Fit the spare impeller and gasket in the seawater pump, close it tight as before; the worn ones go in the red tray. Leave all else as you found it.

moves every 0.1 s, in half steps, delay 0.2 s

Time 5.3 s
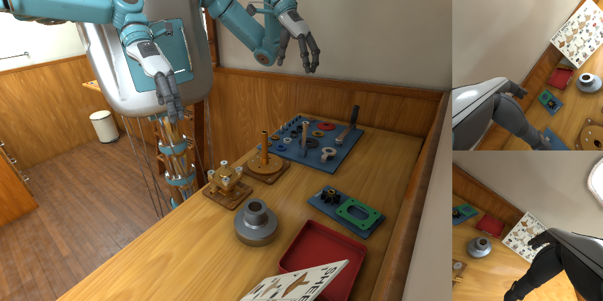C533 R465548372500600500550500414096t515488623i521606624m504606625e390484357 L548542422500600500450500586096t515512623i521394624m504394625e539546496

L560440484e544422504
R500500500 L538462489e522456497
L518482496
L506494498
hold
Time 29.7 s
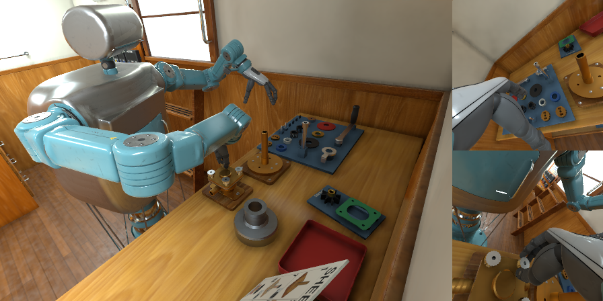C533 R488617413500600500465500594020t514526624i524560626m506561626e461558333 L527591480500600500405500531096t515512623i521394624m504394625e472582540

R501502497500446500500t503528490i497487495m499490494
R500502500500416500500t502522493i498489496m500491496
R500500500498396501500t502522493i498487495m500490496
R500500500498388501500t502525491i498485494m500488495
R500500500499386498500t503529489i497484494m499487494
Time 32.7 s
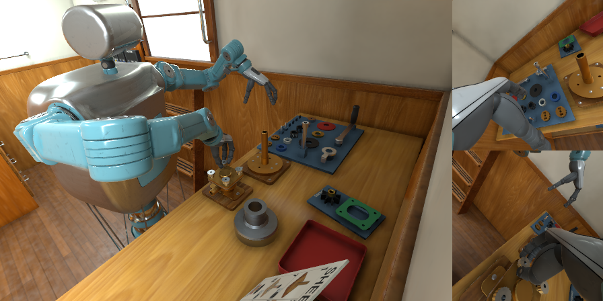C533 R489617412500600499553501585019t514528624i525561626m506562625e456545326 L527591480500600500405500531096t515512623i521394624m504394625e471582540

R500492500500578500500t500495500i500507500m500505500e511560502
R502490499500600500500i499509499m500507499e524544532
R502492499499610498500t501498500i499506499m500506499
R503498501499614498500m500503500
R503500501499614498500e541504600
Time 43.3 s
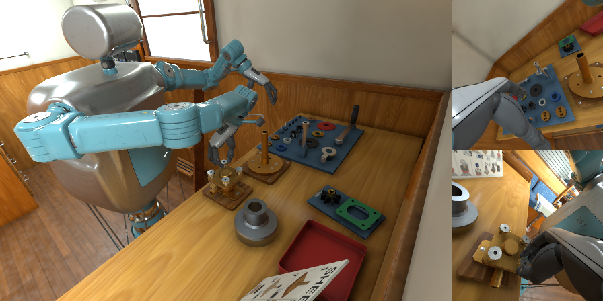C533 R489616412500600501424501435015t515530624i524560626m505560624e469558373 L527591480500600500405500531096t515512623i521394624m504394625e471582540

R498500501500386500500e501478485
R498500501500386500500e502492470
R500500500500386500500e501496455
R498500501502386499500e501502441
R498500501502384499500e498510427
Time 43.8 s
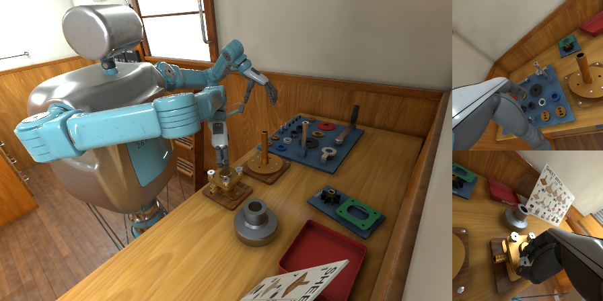C533 R489616412499600500507500400015t515530624i524560626m505560624e469554371 L527592480500600500405500531096t515512623i521394624m504394625e472582540

R500502500502384499500e493514413
R500500500502386499500
R498500501502386499500e478496400
R498500501503384501500t501530488i497483493
R497500499503384501500
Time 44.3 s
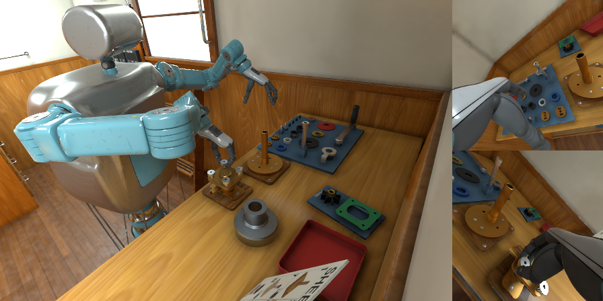C533 R489616412500600500590500456015t515530624i524560626m505560624e468554352 L527591480500600500405500531096t515512623i521394624m504394625e471582540

R497500499500386500500
R497502499500384500500
R497502499503390501500e468450456
R499500498504416501500e481436488
R501498497504446501500
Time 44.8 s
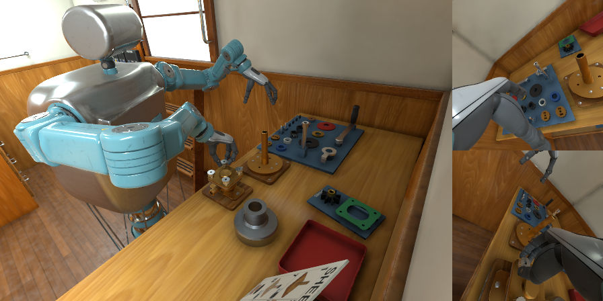C533 R489617413500600498576502565015t512530624i524559625m505561625e457547327 L527591480500600500405500531096t515512623i521394624m504394625e471582540

R502492499503474501500
R502488499t506529488
R500488500
R500494500502500499500
hold
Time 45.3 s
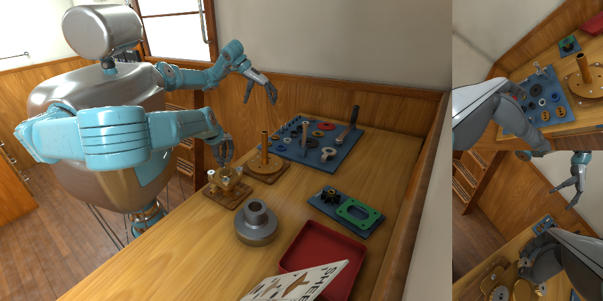C533 R489615412500600499550501586015t512530624i524559625m505562625e456541327 L527591480500600500405500531096t515512623i521394624m504394625e472582540

hold
R500490500
R500480500
R500472500
R499470498500504500500
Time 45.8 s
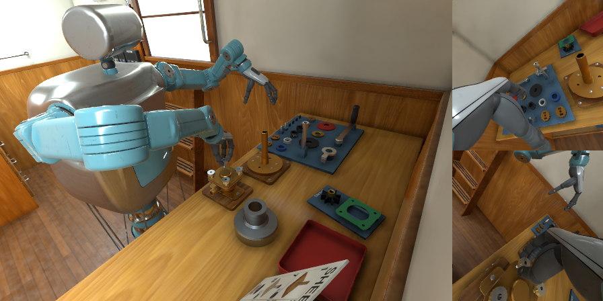C533 R489614413500600500550500586015t512530624i524559625m505561625e456541327 L527591480500600500405500531096t515512623i521394624m504394625e472582540

R496480489500530500500e492498488 Le500500500
R496492476498560501500e492508482
R498498469500576500500t506527490i497485494m500487494
R498498469500582500500t506530488i496483493m500486493
R496500465500596500500
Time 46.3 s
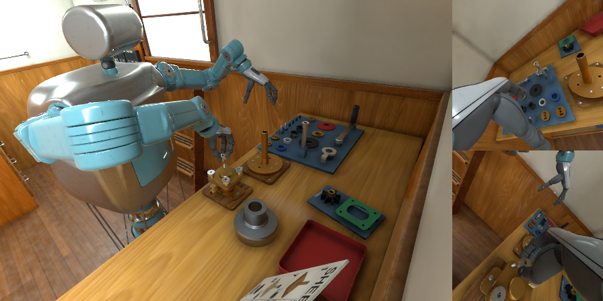C533 R488609410500600499568501573015t512530624i524559625m505562625e454539325 L527591480500600500405500531096t515512623i521394624m504394625e472582540

R495502460500610500500t506530488
R496502457500616500500
R495502455500616500500e530494564
R495502455498618501500e527484567
R494502453498618501500e523496555
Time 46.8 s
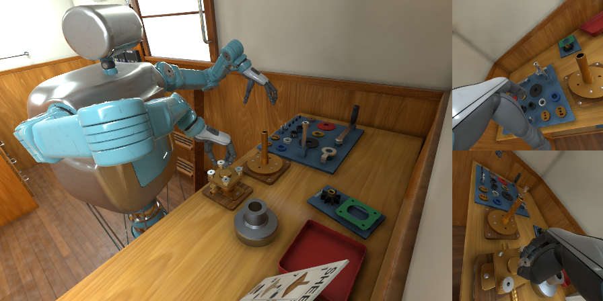C533 R487609400499600500600501491015t514530624i523559626m506561625e458540331 L527591480500600500405500531096t515512623i521394624m504394625e472582540

R493504454498618501500e516484552
R493504454499618503500e509474545
R493502456499618503500e502470535 Le498500501
R493506456500618500500e505496515
R497518454500616500500e506520498
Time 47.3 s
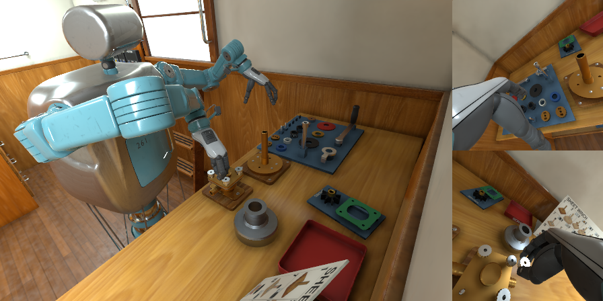C533 R486609387500600501540501408015t514530624i523560626m506561625e463536344 L527591480500600500405500531096t515512623i521394624m504394625e472582540

R497534454501612502500
R495560461500600500500
R495584468498586501500
R498592475498562501500
R499586484500538500500
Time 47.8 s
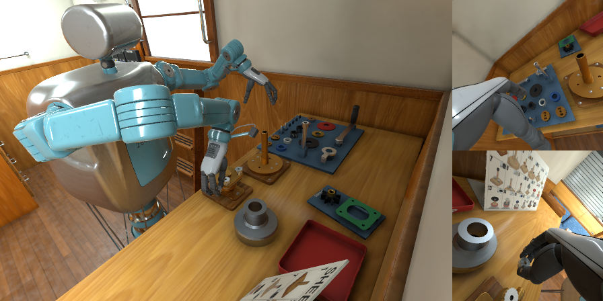C533 R485617376500600501441501419015t514530624i523560626m506561625e464542343 L527591480500600500405500531096t515512623i521394624m504394625e471582540

R497562492500518500500e502548493
R499536498500506500500
R501518502
R501508502501500497500t503524491i498486494m500489495
R500504500t501510497i499494498m500496498
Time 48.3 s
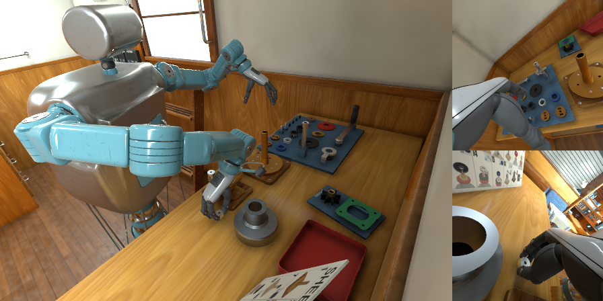C533 R484636372499600500418500443015t514530624i523560626m506561624e465557340 L527591480500600500405500531096t515512623i521394624m504394625e472582540

R502500499500500500500t500499500i500501500m500501500
Rt500499500
R500500500t500499500i499502500m500502500
Rt501499500i499502500m500502500
Rt501496500i500506500m500505500
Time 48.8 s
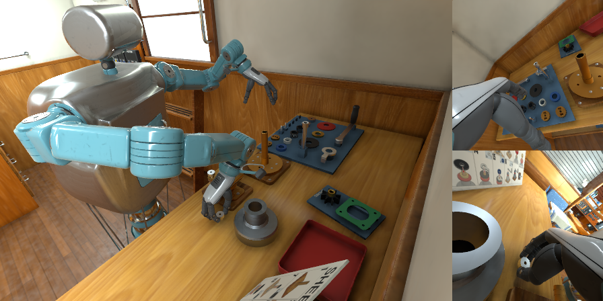C533 R484637372500600500418500443020t513528624i524561626m506563625e465557340 L527591480500600500405500531096t515512623i521394624m504394625e472582540

Rt501493500i500511499m500509500
Rt501495500i500508499m500506500
Rt501498500i500504500
Rt501501500
hold
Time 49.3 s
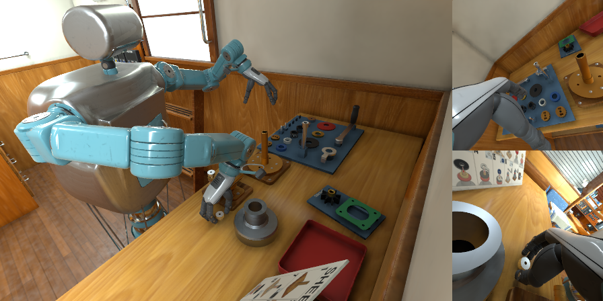C533 R484637372500600500418500443034t514522624i523571625m506571625e465557340 L527591480500600500405500531096t515512623i521394624m504394625e472582540

hold
R500490500
R500478500
R500460500
R501448502500506500500
R503450509500534500500
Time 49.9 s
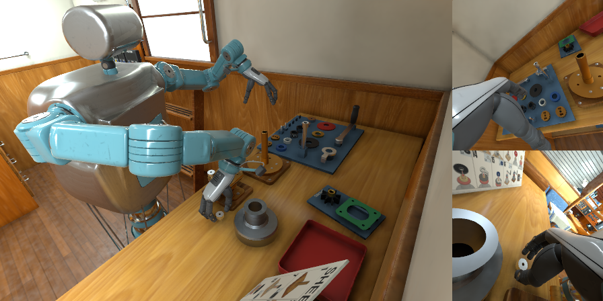C533 R484633372500600500418500443034t515523624i523571626m506571625e465556340 L527591480500600500405500531096t515512623i521394624m504394625e472582540

R507460519500562500500
R508466525500578500500
R509466526500584500500
R510456528500594500500
R511446532500608500500e477476459
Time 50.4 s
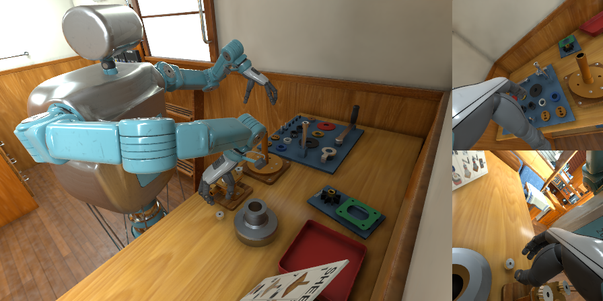C533 R486622376501600500401501486034t515523624i523571626m506571625e463551337 L527591480500600500405500531096t515512623i521394624m504394625e472582540

R512454534502614499500e470472449
R512470534502614499500e464476445
R512488534503612501500e460476446
R511502532503606501500e463476455
R508518525500584500500e472484467
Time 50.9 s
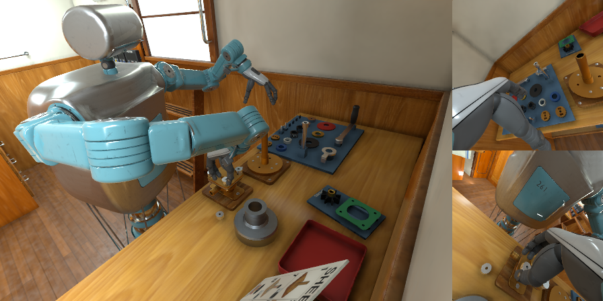C533 R489611386501600499443501582034t515523624i523571626m506571625e455544324 L527591480500600500405500531096t515512623i521394624m504394625e472582540

R506528517500558500500t500502500i500497500m500498500
R501530508502530499500t500504500i500495500m500496500
R501524502t500504500i500495500
R500514500t500504501i500494500m501496501
Rt500504500i500495500m501496500
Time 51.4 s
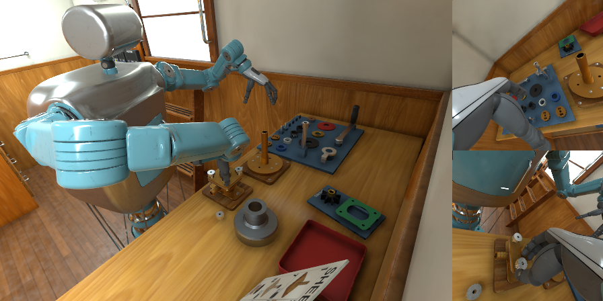C533 R491617390500600500486500599027t515526624i523567626m506568625e451543319 L527591480500600500405500531096t515512623i521394624m504394625e471582540

Rt500504500i500494500m500496500
Rt500500499i500494500m500495500
R500500500500496500500i500499499m500495500
R500500500500480500500i500500499m500495500
R500502500500462500500t500502500i500496499m500500499
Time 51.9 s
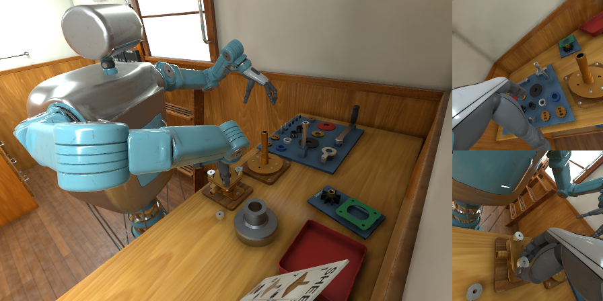C533 R491617390500600500485500599020t515527624i524562626m507562625e451544319 L527591480500600500405500531096t515512623i521394624m504394625e471582540

R500500500500442500500t501513497i499490498m499496498
R497500499498424501500t501521494i498487496m499492496
R497502499498404501500t502523493i497486495m499490496
R498500501500390500500i497486495
R498500501500384500500t503524492i497485495m500490496
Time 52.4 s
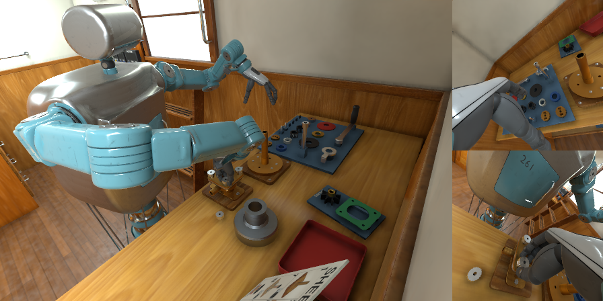C533 R490618390500600500432500573016t515529624i524561626m506560625e459550330 L527591480500600500405500531096t515512623i521394624m504394625e472582540

R497500499499384498500t503527490i497483494m500489495
R499500498499384498500t504531488i497482493m500488494e526492580
R499500496498382501500t504529489i498483493m500490495
R499500496498382501500t503522493i498486495m500493497e509518539
R501500496500384500500t503524492i497485495e505538515
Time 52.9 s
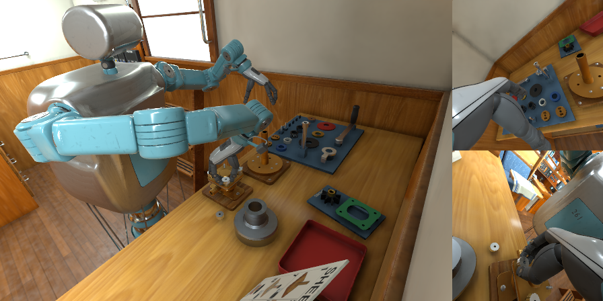C533 R490617390500600501401500486016t514529624i524561626m506558624e467551347 L527591480500600500405500531096t515512623i521394624m504394625e472582540

R503500497502384499500t504527490i496484494m500491496
R504500499499384498500t505530488i497482493m499489495
R504500499499384498500t505531487m499488494
R504500499500384500500
R502500499500384500500i495481492
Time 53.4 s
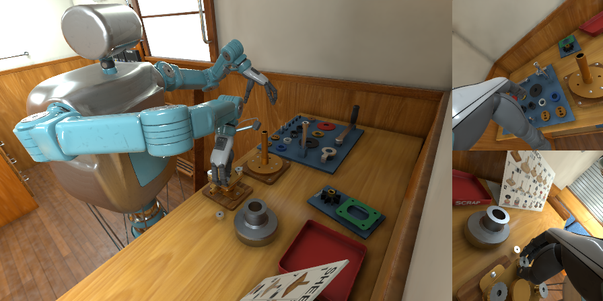C533 R490617389500600500477500403015t514530624i525560626m505559625e468551352 L527591480500600500405500531096t515512623i521394624m504394625e471582540

R502500499502384499500
R503500501502384499500
R503500501500384500500
R503500501501384502500
R501500502501384502500
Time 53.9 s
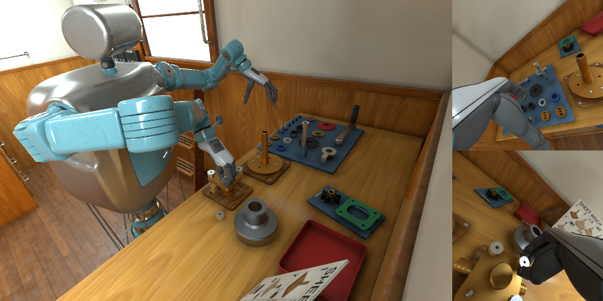C533 R490617389500600500575500433015t514530624i523561626m505559624e463543339 L527591480500600500405500531096t515512623i521394624m504394625e471582540

R501500502500382500500
R499500503500384500500e438484418
R499500503501388502500
R497502503501392502500t504526490i498482493m500490495
R497502503503412501500t502511497i499492498m500496498
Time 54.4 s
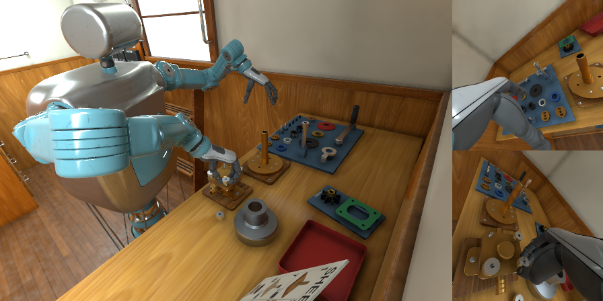C533 R491617389500600499597501523015t515530624i523562626m505559624e451539321 L527591480500600500405500531096t515512623i521394624m504394625e471582540

R497500503503438501500t500499500i499500500m501500500
Rt500499500i499501500m500501500e498484507
R497498503500502500500t500498500i499501500m500501500e500518494
R496496501499540503500t500499500i500502500m500501500e501552478 Le501500502
R498490501499578503500t500496500i500505500m500504500
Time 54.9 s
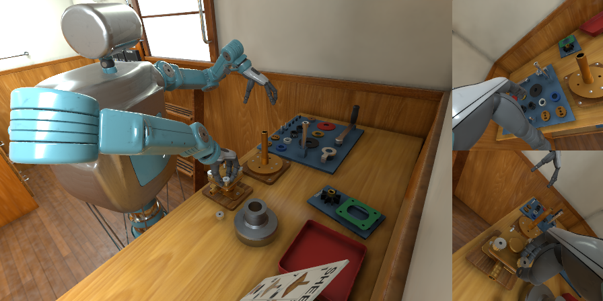C533 R490617390500600500569500572020t514527624i523563626m505561625e445532317 L527592480500600500405500531096t515512623i521394624m504394625e471582540

R500492500500602500500t501495500i500508499m501508499
R504494501502612499500t501497500i500506499m501507499
R504498501502616499500i501503499
R502500499499618498500i501500499m501501500e567508595
R500500500497618499500i501499500
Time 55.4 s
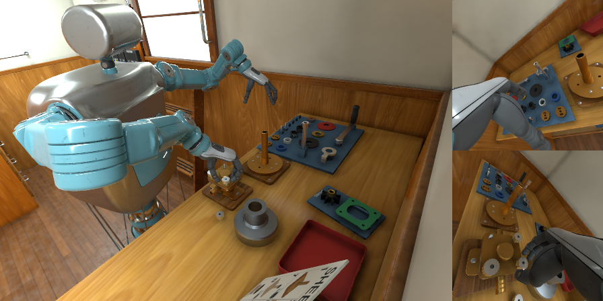C533 R490616390499600501600501492033t515523624i523571626m506571625e453543323 L527591480500600500405500531096t515512623i521394624m504394625e471582541

R500498500498618501500i500499500m500499500e550506601
R498500501498618501500e538500593
R498500501498618501500e528494588
R498500501498616501500e518492572
R499498503498614501500e516526545
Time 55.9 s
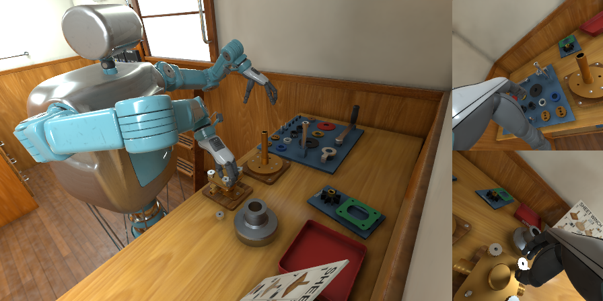C533 R490616389499600501541501409032t515523624i524570625m506570625e465543346 L527591480500600500405500531096t515512623i521394624m504394625e472582540

R498498501500614500500e516568522
R499502498500614500500
R499502498498614501500
R498500501498614501500e500514500
R498500501500612500500e497480492
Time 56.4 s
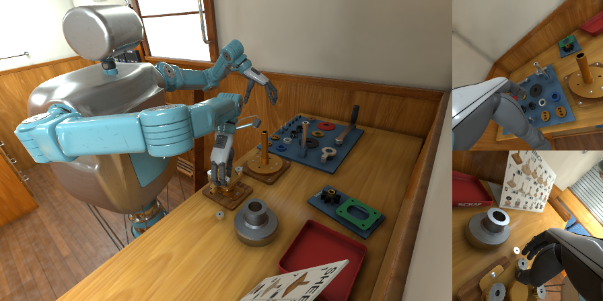C533 R490616389500600501440501420032t515523624i524570625m506570625e468554353 L527591480500600500405500531096t515512623i521394624m504394625e472582540

R500500500499614498500e494474477
R500500500499614498500
R500500500500614500500
R500500500500614500500
R500500500500614500500
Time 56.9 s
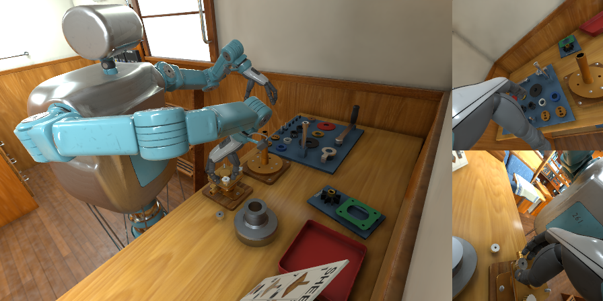C533 R490616390501600500400501502032t515523624i524570625m506570625e467552348 L527591480500600500405500531096t515512623i521394624m504394625e471582540

R500502500502614499500
R500504500502614499500
R497506499502604499500t500504500i500495500m500496500
R498508501502586499500
R498506501502556499500t500504500i500495500m500496500
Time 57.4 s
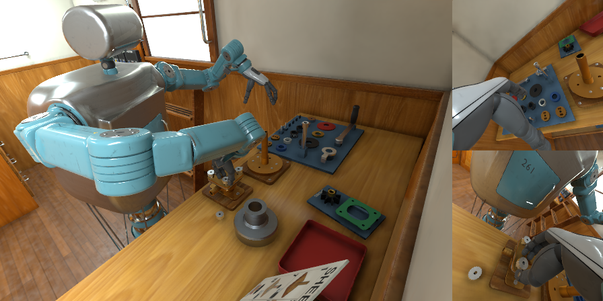C533 R490616390500600499461501592030t515524624i524569625m506569625e454550322 L527591480500600500405500531096t515512623i521394624m504394625e471582540

R500502500503526501500t500503500i500495500m500496500
R500500500t500503500i500495500m500496500
R500500500500500500500t500498500i500495500m500496500
Rt500498500i500499500m500496500
R500500500500486500500t500501500i500499500m501500500
